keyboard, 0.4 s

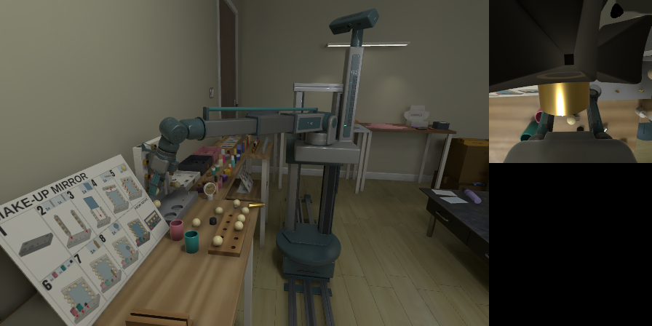R -313 360 849, -37 93 6, 16 0 99, 27. Base. Camera 492, 0 29 96, 100 -1 0

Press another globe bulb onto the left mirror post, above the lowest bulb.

> s1 z15
